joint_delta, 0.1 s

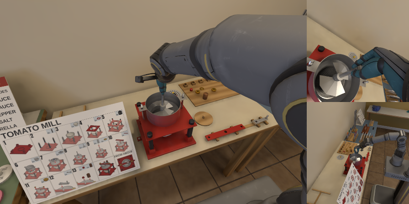R joints -67 22 -56 105 -8 31 43, 528 99 1053, 1 0 -100, 94 -34 1, 4, tips 10 32 105, 18 49 107, 3 48 106. Torso joints 590. Base. Camera 107 242 1409, 71 -17 -68, -29 -95 -6

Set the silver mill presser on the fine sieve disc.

R470525472493493520564496t501511497i500495498m500495498 B500500500
